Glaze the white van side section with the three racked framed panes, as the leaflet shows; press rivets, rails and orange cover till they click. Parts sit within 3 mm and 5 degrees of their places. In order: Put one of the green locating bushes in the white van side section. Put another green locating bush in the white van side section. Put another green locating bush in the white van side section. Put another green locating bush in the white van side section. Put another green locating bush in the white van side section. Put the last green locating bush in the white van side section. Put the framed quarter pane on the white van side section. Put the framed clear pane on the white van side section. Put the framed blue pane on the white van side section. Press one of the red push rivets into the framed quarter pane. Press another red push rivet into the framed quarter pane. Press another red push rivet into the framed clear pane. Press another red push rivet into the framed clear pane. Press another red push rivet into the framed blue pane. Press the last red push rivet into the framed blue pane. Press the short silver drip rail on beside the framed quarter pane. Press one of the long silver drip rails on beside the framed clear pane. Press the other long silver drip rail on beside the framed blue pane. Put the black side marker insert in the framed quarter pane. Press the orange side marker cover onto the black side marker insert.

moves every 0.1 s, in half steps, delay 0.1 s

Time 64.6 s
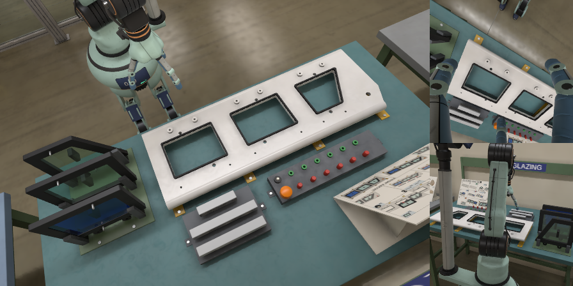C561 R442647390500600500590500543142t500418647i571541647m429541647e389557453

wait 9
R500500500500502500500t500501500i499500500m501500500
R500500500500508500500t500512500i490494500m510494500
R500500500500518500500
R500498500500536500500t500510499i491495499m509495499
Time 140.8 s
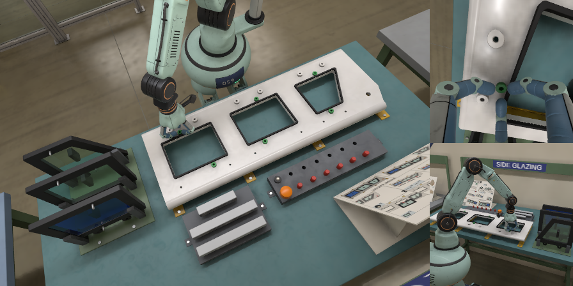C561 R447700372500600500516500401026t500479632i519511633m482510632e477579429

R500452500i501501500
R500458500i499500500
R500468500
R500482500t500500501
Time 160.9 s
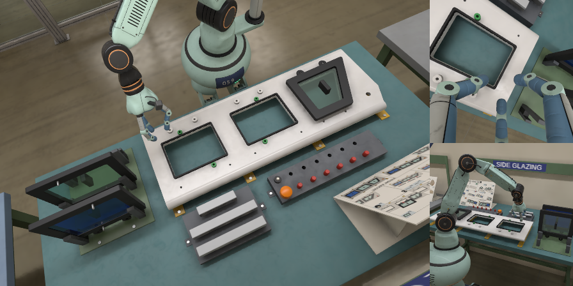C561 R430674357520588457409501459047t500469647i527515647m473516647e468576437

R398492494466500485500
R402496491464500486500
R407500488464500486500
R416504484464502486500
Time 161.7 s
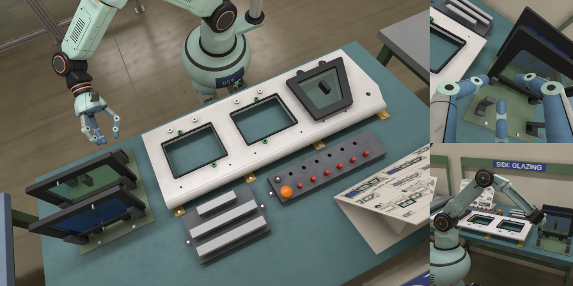C561 R392673350536548420409501459047t500469647i527515647m473516647e432597431

R445524467464500486500
R447524467466502485500
R450526462465502483500
R463530453468500485500
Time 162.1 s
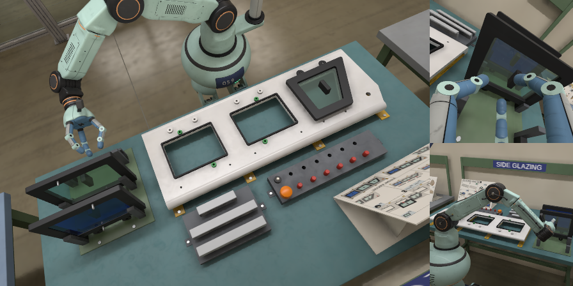C561 R379677343540523411409500459047t500469647i527515647m473516647e418617428

R478534446470500486500
R493532448477502491500
R503528456486502493500
R507514476493500495500
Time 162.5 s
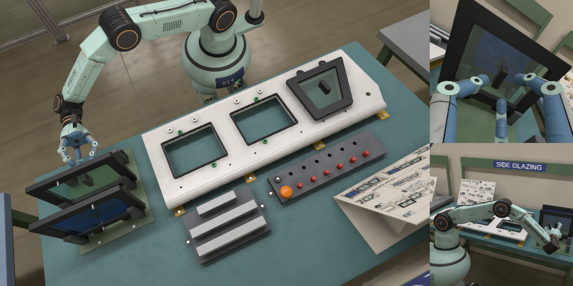C561 R375683332541502409409500459047t500469647i527515647m473516647e413635423

hold
hold
hold
R508500480
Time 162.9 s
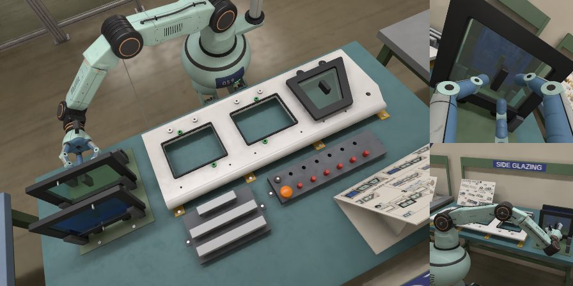C561 R375684330541500409409501459047t500469647i527515647m473516647e413636422

R516502462
R519502457
R518500461500502500500
R509500477
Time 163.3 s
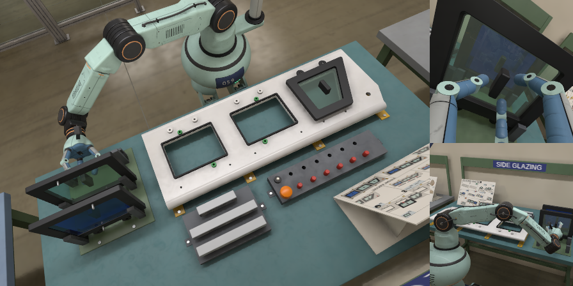C561 R378685323541500409409501459047t500469647i527515647m473516647e415638418

R505500493
R500500500
hold
Rt500506500i494497500m505497500
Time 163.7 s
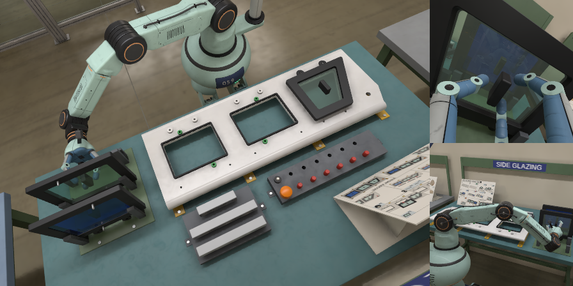C561 R379684321541500409409501459047t500469647i527515647m473516647e416638418

Rt500512500i489494500m510494500
Rt500512500i489494500m511494500
Rt500507500i494497500m506497500
Rt500510496i487493494m513492494
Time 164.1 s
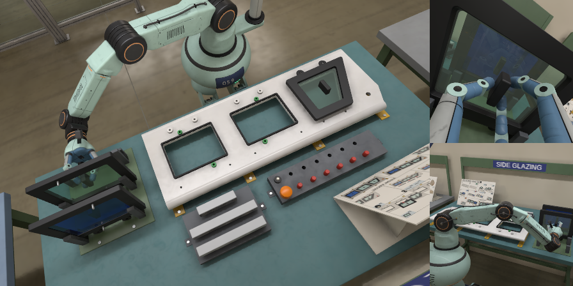C561 R379684321541500409409501459024t500480647i517510647m483510647e416638418

Rt500522488i474485482m526484482
Rt500532478i464478467m536478467
Rt500533476i471479472m529479471
Rt500535476i475478476m525478475
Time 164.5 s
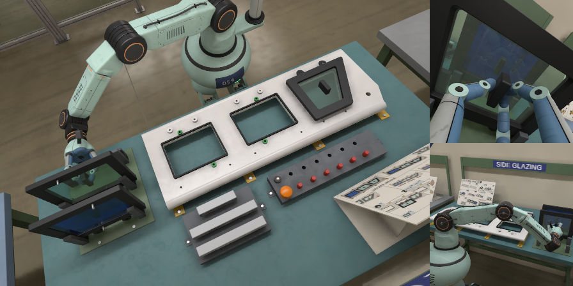C561 R379684321541500409409501459009t500483645i505508641m495508642e416638418

Ri476477476
Rt500533478i473479473m524477476
Ri473479472m523477476
hold
R500496500t500533477m528479471
R500478500
R500454500
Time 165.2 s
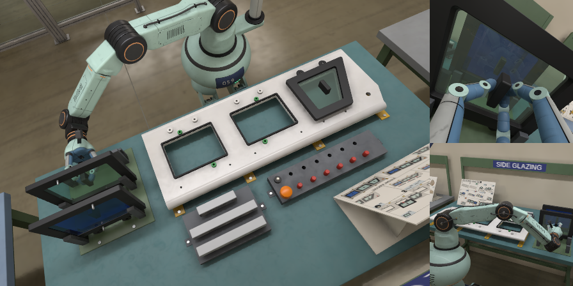C561 R379683321541500409409501459009t500483645i504509641m494508642e416637418

R500432502
R503424503500500502500
R512422508505500503500
R528424514509500504500
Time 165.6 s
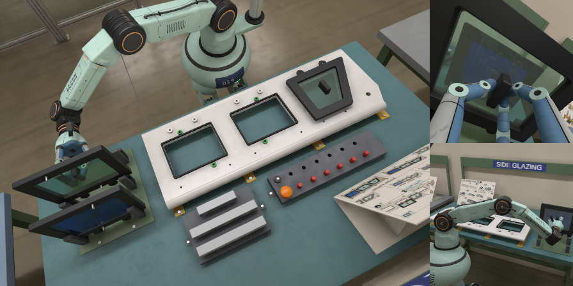C561 R380669322541502409409500459009t500483645i504509641m494508642e419625420

R554440529518500508500
R575462543527498510500
R589476548532498513500
R593484549534498515500
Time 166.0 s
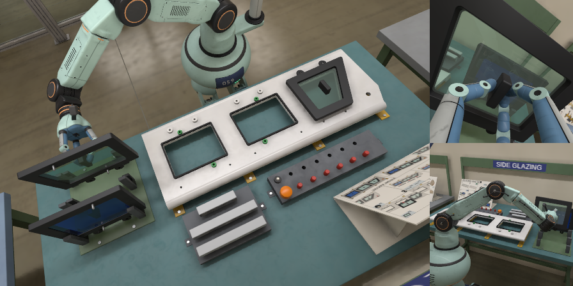C561 R394660329539521411408500460009t500483645i504509641m494508642e433602425

R592490545534498515500
R589494541534498515500
R586498538534498515500
R584500535534498515500
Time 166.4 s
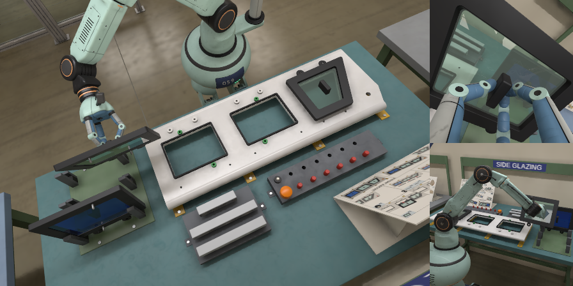C561 R414660339536547419409500460009t500483645i504509641m494508642e452585432

R580506529534498515500
R577510526534498515500
R575514522536500514500
R572514521534500515500
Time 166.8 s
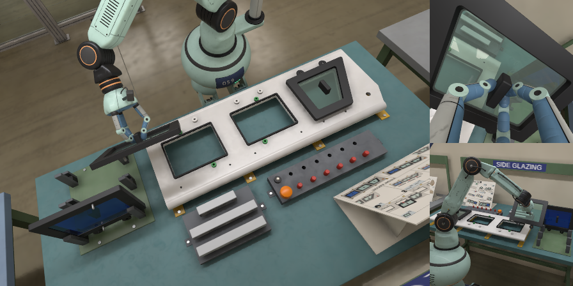C561 R430664345529570435409500459009t500483645i504509641m494508642e467577437

R572514519534500513500
R572516519534500513500
R574516520534498515500
R581516523532498515500
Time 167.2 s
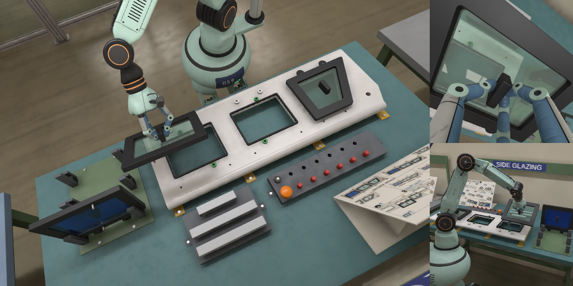C561 R446669350521587455409500459009t500483645i504509641m494508642e478573441

R588518527532500513500
R595520532532500513500
R598520535529500512500
R596520536525500509500
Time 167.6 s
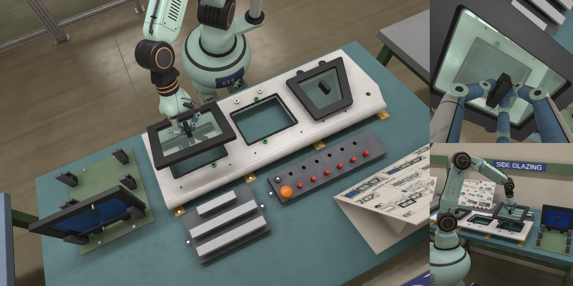C561 R466674357510596476409500459009t500483645i504509641m495508642e486572444

R597518538520500508500
R595518540518500506500
R595516540515500505500
R596518542515500505500
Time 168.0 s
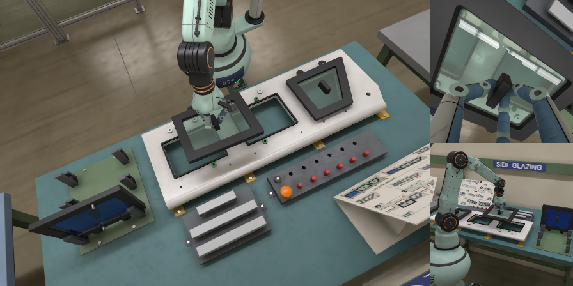C561 R486679366504599489409499458009t500483645i504509641m495508642e491571446

R594518543513500503500
R591520541513500503500
R584520536509500502500
R577522534507498503500
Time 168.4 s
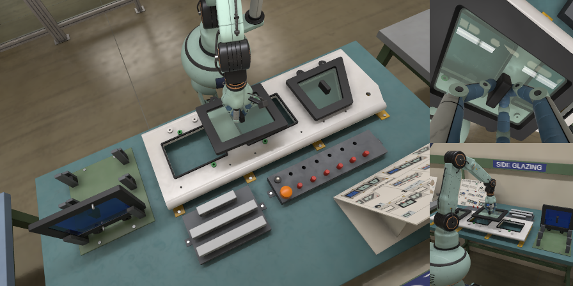C561 R506684374500600498409499458009t500483645i504509641m495508642e495571446

R567522532506498501500
R559522528504498499500
R550518522502496498500
R539514518
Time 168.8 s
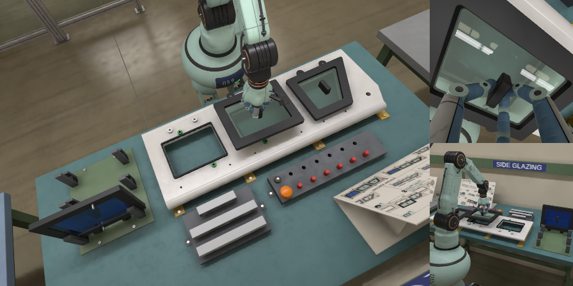C561 R519690380499600500410499456009t500483645i504509641m495508642e498572445

R523506511
R507500505
hold
hold
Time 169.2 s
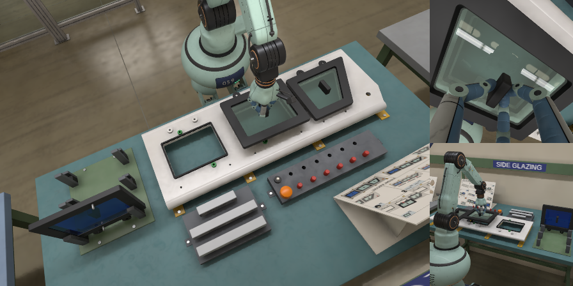C561 R522691382500600500410500456009t500483645i504509641m495508642e499573444

hold
R500500500
R502504500
R502508500502498500500
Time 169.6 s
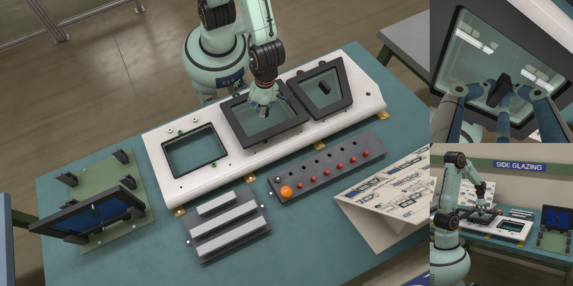C561 R522692382500600501410500456009t500483645i504509641m495508642e499573444

R500508500
R500506500
R500506500
R500506500
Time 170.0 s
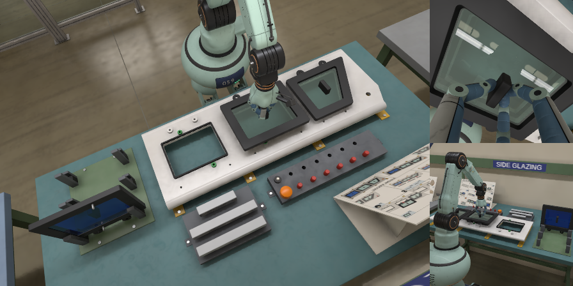C561 R522694381500600501411500455009t500483645i504509641m495508642e500574442

R500508500
R500508500
R500506500
R500506502
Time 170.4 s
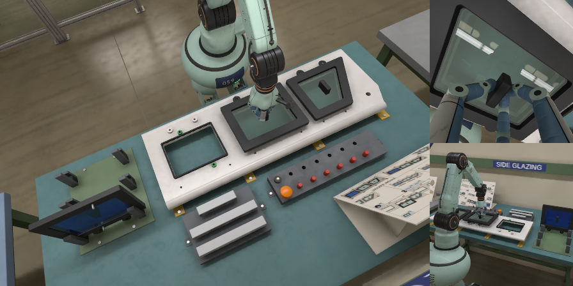C561 R522697381500600501411500455009t500483645i504509641m495508642e500575440

R500506502
R500502500
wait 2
R500502500t500521488i482486485m519486484
Rt500504498i496497498m504497498
Rt500498500i501501500m499501500
Rt500496500i503502500m497502500
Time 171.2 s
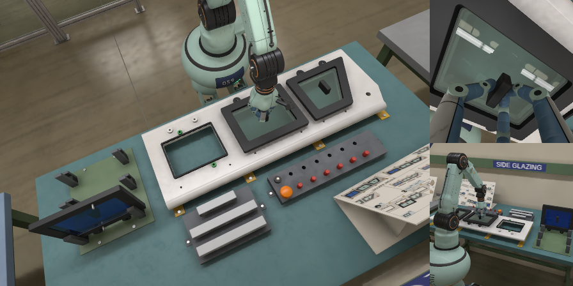C561 R522698381500600501411501455011t500482645i505509642m494509643e501575440

Rt500493500i509504501m491504501
Rt500487501i515505503m485505503
Rt500491501i517505504m485505503
Ri513503503m489503503
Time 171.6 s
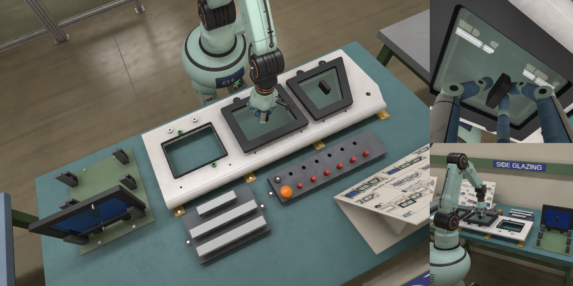C561 R522698381500600501411501455031t500472646i516513644m483513644e501575439

Rm493502502
Rt500498501i504500501
Rt500499500i503500501
Ri503500501m497501500
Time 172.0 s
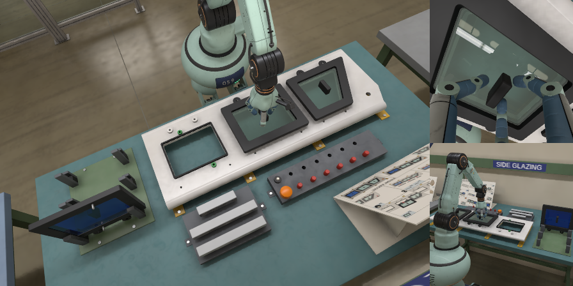C561 R522698381500600501411501455044t500469647i525515646m475515646e501575439

R500494500i503501501m497501500
R500470500i503501501m497500500
R491450496i501500500m499500500
R468440487498500498500
R443448474496500499500i499500500m501500500
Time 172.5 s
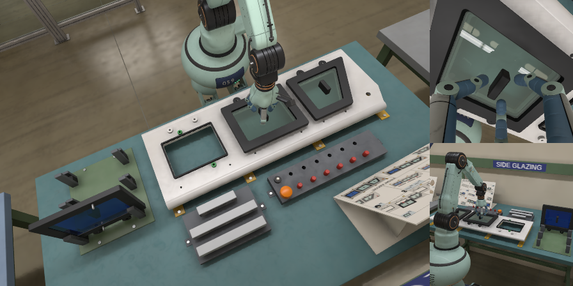C561 R520691381500600501411501455048t500468646i528516647m472516646e498572445

R418466465496502499500
R403482458496502499500
R400488455493502497500
R400488455494502499500
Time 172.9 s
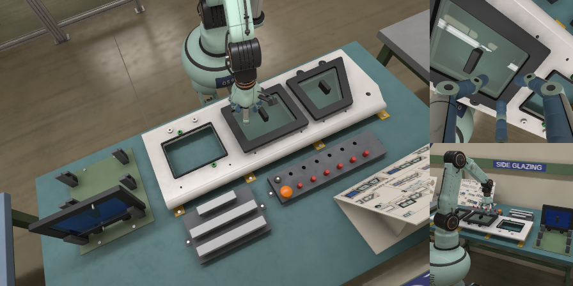C561 R503684373502600497410501456047t500468646i527516647m473516646e494572445

R398488455494502499500
R398488455494502499500
R400488455494502499500
R400488455491502498500
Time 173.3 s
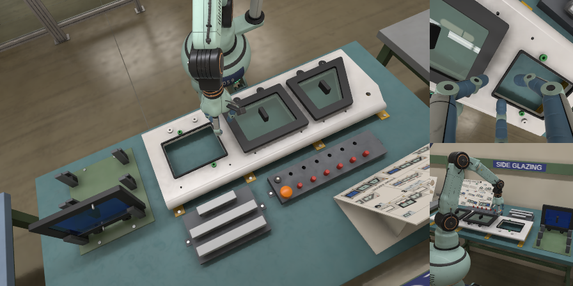C561 R481681363504600493410501457047t500468646i527516647m473516646e489573440

R400488455489502496500
R400486457485502495500
R400486457480502494500
R400486457475500491500
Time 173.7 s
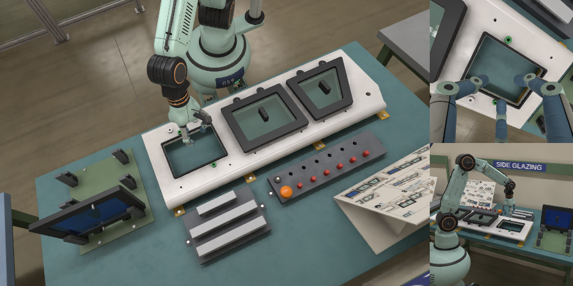C561 R459678353509598484409501459047t500468646i527516647m473516646e481576434

R400486457471500488500
R402486456466502487500
R409488461464502486500
R416488464464500486500
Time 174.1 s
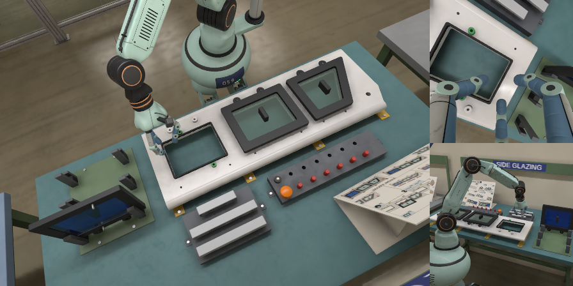C561 R438675343518591463409501459047t500468646i527516647m473516646e470580430

R418490463464500486500
R422494462464500486500
R424496464464500486500
R427500465464500484500
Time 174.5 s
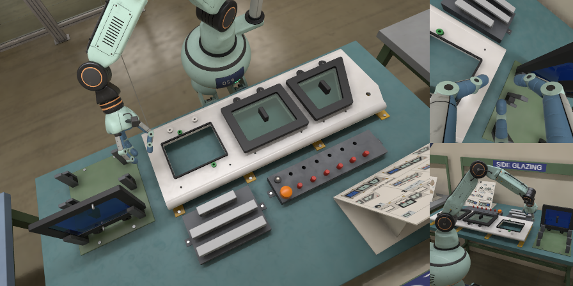C561 R421673335527576441409501459047t500468646i527516647m473516646e456586426

R431504466464502484500
R431508466464502486500
R435512467464500486500
R439516467464500484500
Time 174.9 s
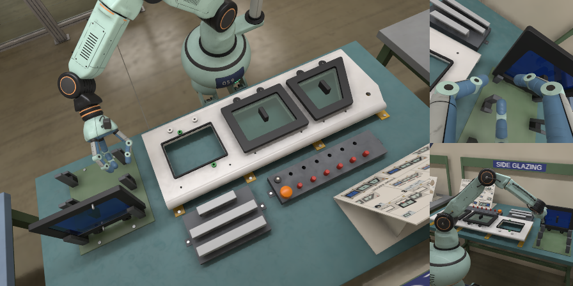C561 R406673327535555424409500459047t500468646i527516647m473516646e442598422

R441520466464500484500
R444524468464500484500
R447524465464500484500
R452526461465502483500
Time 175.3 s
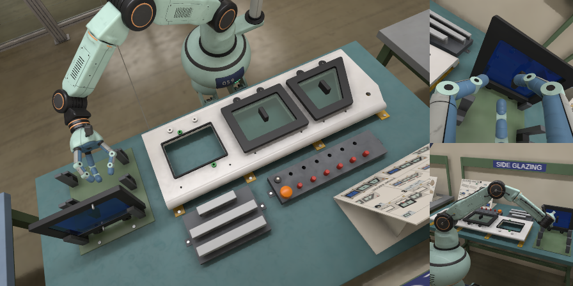C561 R393676319540529413409500458047t500468646i527516647m473516646e427617417

R465532453468502485500
R480536447470500486500
R495532450477500491500
R503526460486502493500
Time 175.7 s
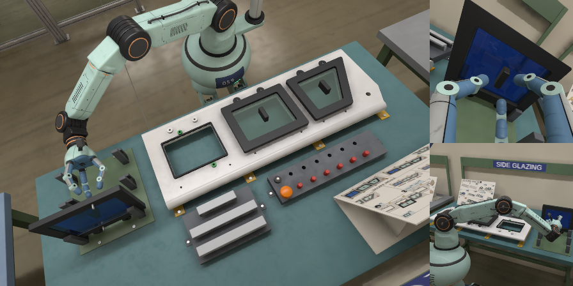C561 R386682309542505409409500458047t500468646i527516647m473516646e420640412

R505512478
R505504493498500498500
hold
hold
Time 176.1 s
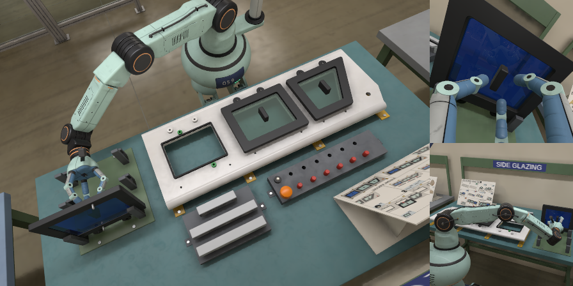C561 R386684305541500409409500459047t500468646i527516647m473516646e420644411

R508500482
R516502464
R519504457
R516502462
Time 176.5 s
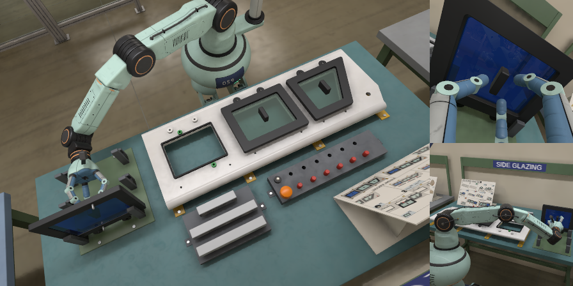C561 R389685300541500409409500459047t500468646i527516647m473516646e422648409

R509500477
R503498493
hold
hold
